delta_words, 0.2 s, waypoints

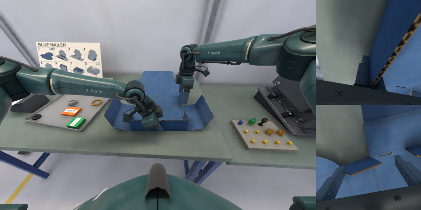R 132 330 453, 1 100 -3, 2 -3 -100, 96. L 11 382 283, 40 91 1, -1 0 100, 3. Base. Head 0 41. Camera 406, 0 66 75, 100 0 0

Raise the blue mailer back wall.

R left 1 up 8 near 20 tipnear 3 close 4 L down 13 away 1 tipnear 1 ccw 1 close 3 B500500500 E500500
